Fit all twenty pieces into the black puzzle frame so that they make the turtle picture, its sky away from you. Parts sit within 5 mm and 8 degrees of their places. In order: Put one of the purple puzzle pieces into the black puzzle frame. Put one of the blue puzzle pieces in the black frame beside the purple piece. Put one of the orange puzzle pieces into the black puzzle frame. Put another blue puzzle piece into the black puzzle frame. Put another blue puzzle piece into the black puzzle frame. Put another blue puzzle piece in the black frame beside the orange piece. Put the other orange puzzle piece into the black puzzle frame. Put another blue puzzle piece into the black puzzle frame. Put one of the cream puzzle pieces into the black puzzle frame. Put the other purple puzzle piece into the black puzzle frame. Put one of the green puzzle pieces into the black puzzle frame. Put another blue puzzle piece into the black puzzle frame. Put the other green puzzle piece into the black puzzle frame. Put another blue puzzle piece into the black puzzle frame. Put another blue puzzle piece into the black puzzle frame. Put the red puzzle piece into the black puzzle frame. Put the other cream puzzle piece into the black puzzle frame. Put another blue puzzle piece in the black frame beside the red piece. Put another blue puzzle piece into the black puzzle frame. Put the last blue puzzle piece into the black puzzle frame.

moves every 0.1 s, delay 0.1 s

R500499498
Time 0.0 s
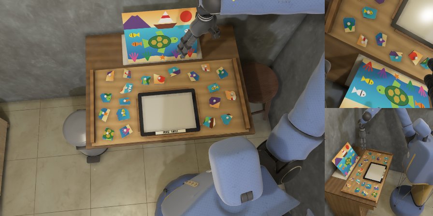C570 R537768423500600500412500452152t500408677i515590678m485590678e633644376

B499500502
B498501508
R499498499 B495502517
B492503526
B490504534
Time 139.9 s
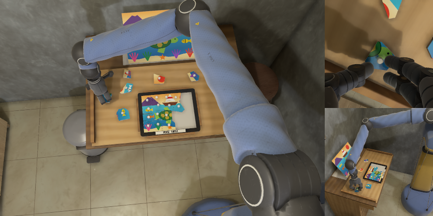C570 R426828388501600500550499414012t500482677i515517679m485517678e523694396

R501506500t500506500i500494500m500494500
R501501500t500506500i500494500m500494500
Rt500500499i500498499m500494499
Rt500502499i500496498m500499499
R501499499t500506497i500494497m500498498
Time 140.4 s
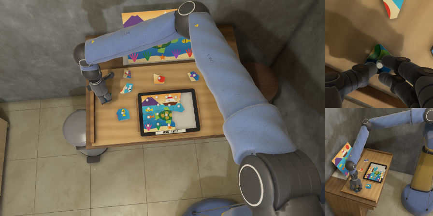C570 R426830388500600500550500414004t500485677i515513679m485510678e523695396

Ri500495498m500499499
hold
hold
hold
R501492499
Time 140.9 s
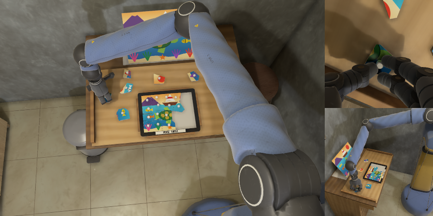C570 R426830388500600500550500414001t500487676i515513679m485508677e523695396

R503485499
R510479497500497501500
R519479494500491500500
R536482489500483500500
R549488484500476500500
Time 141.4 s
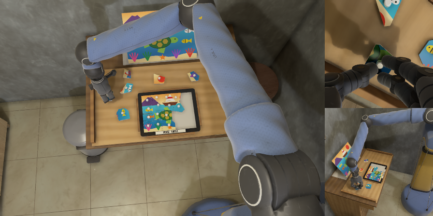C570 R433822386500600501561500420001t500487676i515513679m485508677e528683400

R560493482500472500500
R562496481499471500500
R564499481499470499500
R563499481499469499500t500504499i500494498
R563499481499469500500
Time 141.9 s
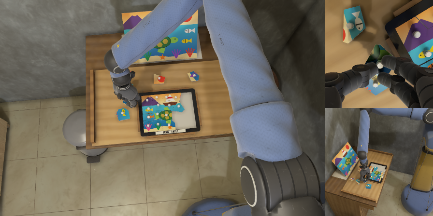C570 R464821377500600501592500461001t500487676i515513679m485508677e533654403

R563499481499470500500
R564499481499470500500
R563499481499470500500
R562498482499470500500
R561499482499471500500
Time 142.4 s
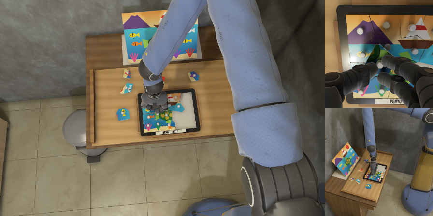C570 R496821368500600501599500515001t500487677i515514679m485508677e532636400

R553499484499475500500
R545500486500479500500
R532502490500485500500
R520505494499491500500
R509510497499496500500
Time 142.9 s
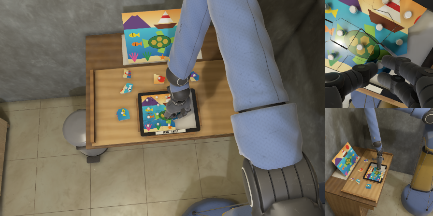C570 R516822362500600500588500547001t500487677i515514679m485508677e531633400

R503512499
R501508499
hold
hold
hold
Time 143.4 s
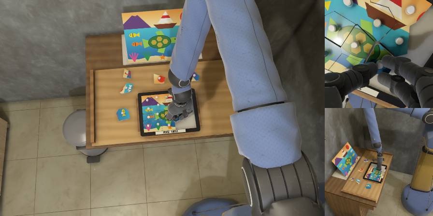C570 R517826362500600500588500548001t500487677i515514679m485508677e532637400

R502500499501499500500
R502502500501498500500
R502503500
R501503499
R501503499
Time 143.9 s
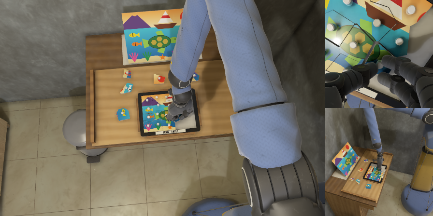C570 R517827362500600500587500549001t500487677i515514679m485508677e532638401

R500503500
R498502501
R497501501
R498500501
R500500500
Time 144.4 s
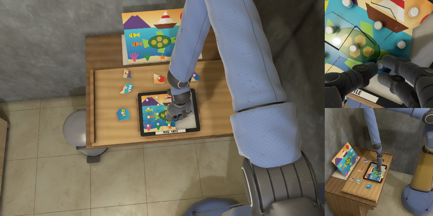C570 R516829363500600500587500549001t500487677i515514679m485508677e532640401

hold
hold
R501499499500499500500t500503499i500495499
R501499499500498500500t500501500i500498500
Rt500499500i500501500m500501500
Rt500498500i500502500m500503500
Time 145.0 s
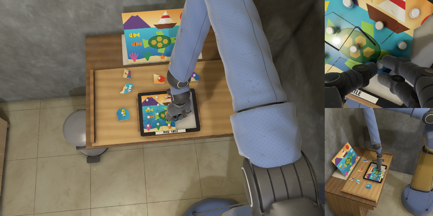C570 R516829363500600500586500551002t500487677i515514679m485508677e532640401

R501498499t500497500i500504500m500504500
R501496499t500496500i500505500m500505500
R501491499t500491500i500508500m500510501
R501486500500499500500t500493499i500505499m500509501
R498483507500497500500m500507501
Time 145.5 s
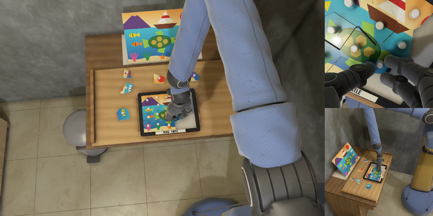C570 R516827363500600500586500551016t500480677i515520679m485516677e532637401

R494483517500493500500
R488487532500487500500
R483491546500482500500m500501500
R480495554500479500500
R479497557500477500500
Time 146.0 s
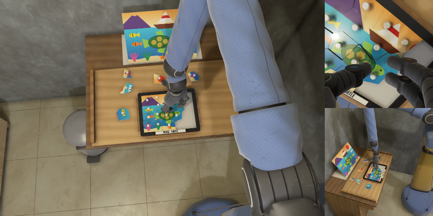C570 R510821378500600500574500568022t500477676i515522678m485521678e530627398

R479498557500477501500
R480498556500477501500
R483498550500480500500
R486499542501483500500
R490505529501489501500
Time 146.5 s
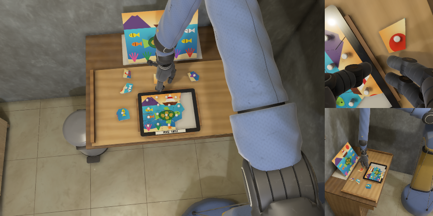C570 R500821404500600499545501589022t500477676i515522678m485521678e528627398

R494510517501493501500
R498507507
R500501502501499500500
hold
hold
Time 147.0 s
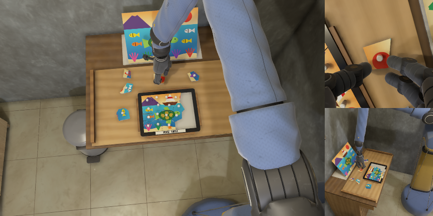C570 R497824413500600500534500594022t500477676i515522678m485521678e528631399

hold
R501499499
R500503500t500504500i500495500m500495500
R498508500
R498512500t500504500i500495500
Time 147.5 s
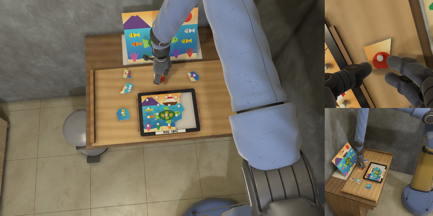C570 R497825413500600500534500594019t500479676i515520678m485520678e528633399

R499512500t500504500i500495500m500495500
R500509500t500504500i500495500m500495500
Rt500504500i500495500m500495500
R501499499t500504500i500495500m500495500
Rt500504500i500495500m500495500
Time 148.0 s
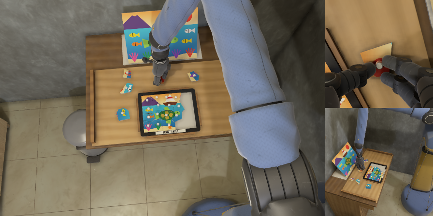C570 R496830414500600500534500594006t500484676i515513678m485512678e529638400

R501499499t500499500i500500499m500495500
Rt500502499i500497498m500499499
Rt500504498i500496498m500499499
hold
hold
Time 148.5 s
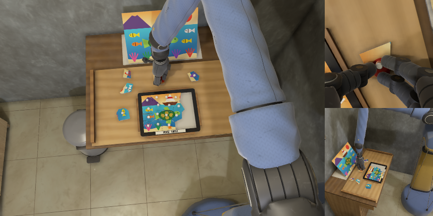C570 R496830413500600500534500594003t500485676i515512678m485508677e529638400

R501492499
R501485499500501500500
R503479497500506500500
R506479495500514500500t500502499
R510483492500526500500m500501500
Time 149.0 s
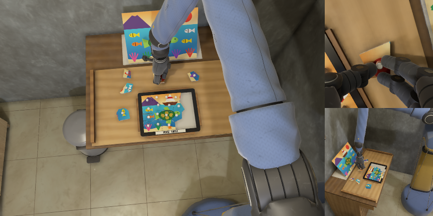C570 R496825413500600500539500592002t500486676i515513678m485508677e528631399

R514489489499538500500
R516494487499545500500
R517497487500547500500
R517498486500548500500
R517499486500547500500t500503499m500499500
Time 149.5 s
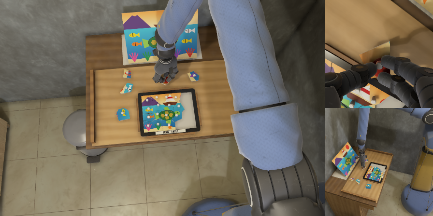C570 R503821408500600500586500551003t500485676i515512678m485509677e531627398

R518499486499548499500
R518499486500548499500
R516498486500548500500
R517498486500548500500
R517498487499547500500
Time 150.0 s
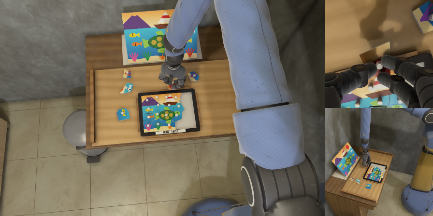C570 R512821401500600500591500459002t500486676i515512678m485508677e536626399

R517499486500547500500
R517499486500548500500
R517499486500547500500
R517499487499547499500
R516499486499547500500
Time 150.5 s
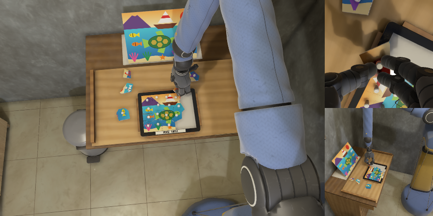C570 R520821394500600500529500404002t500486676i515512678m485508677e540625400

R514498488500542500500
R513499490500535500500
R509502493500524500500
R506506496500515500500
R503510497500507500500
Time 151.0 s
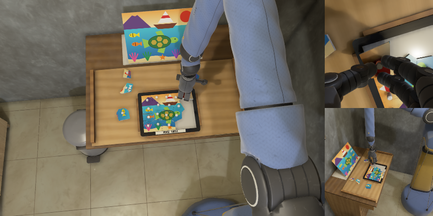C570 R526822389500600500468500405002t500486676i515512678m485508677e542627400

R501512499
R501508499t500502499m500501500
hold
R501498498500500500500
Ri500497499
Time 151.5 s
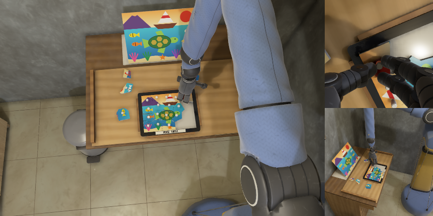C570 R526826389500600500465500406003t500485676i515512678m485509677e541630401

hold
R501500499500501500500
R501501498500502500500
R501503498500502500500
R501503498
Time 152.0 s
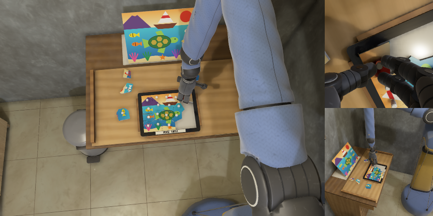C570 R526827388500600500463500407003t500485676i515512678m485509677e541631401

R501503500
R501502501
R501501503
R502501504
hold
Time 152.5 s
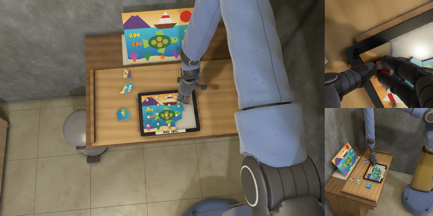C570 R526828389500600500463500407003t500485676i515512678m485509677e541633401

R501500500
R501500499
hold
hold
hold
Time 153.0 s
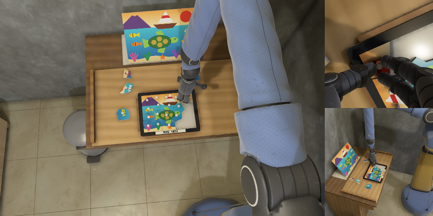C570 R527829390500600500463500407003t500485676i515512678m485509677e541633402

R501499499500499500500t500501500i500498500
R501499499500498500500t500500501i500499500
Rt500498500i500502500m500502500
Rt500497500i500503500m500503500
R501498499t500496499i500504499m500505500
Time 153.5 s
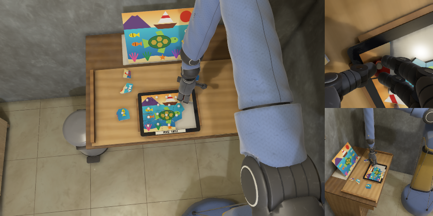C570 R527829390500600500464500407006t500484676i515514678m485510677e541633402

R500495499t500492500i500509500m500510500
R500490499m500509501
R499485500t500496501i500505501m500507501
R493483503500498500500i500501500m500504501
R484483506500495500500e505492499
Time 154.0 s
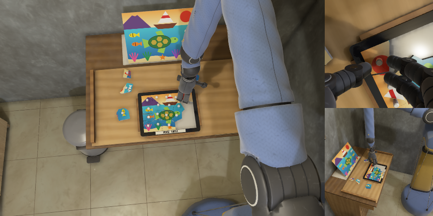C570 R525824390500600500465500406022t500476677i515522678m485520678e541629401

R468488513500492500500
R453492519500489500500
R444496523500487500500
R441497524501486500500
R440498524501486500500
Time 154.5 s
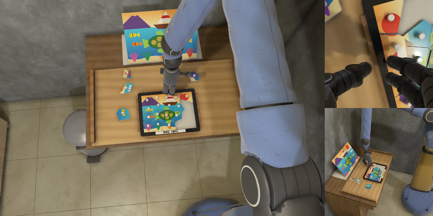C570 R502821400500600500484500401022t500477677i515521678m485521678e541631401

R441498523501486500500
R442498523500486500500
R441498523500486501500
R441498523501486501500
R442498523501486500500
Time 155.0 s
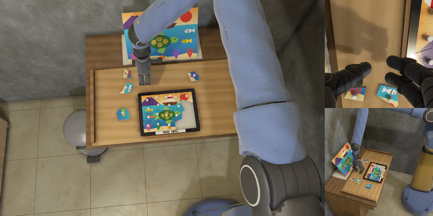C570 R471821413500600499510499400022t500477677i515521678m485521678e537646403

R449498520501488500500
R458500517501490501500
R472505511502493501500
R483509506502496500500
R493507502
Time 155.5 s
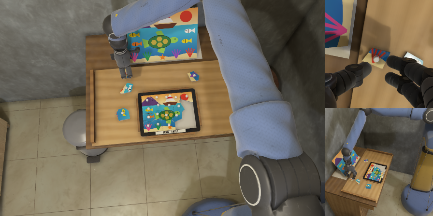C570 R451823421500600500525499403022t500477677i515521678m485521678e533664403

R498502501
hold
hold
hold
hold
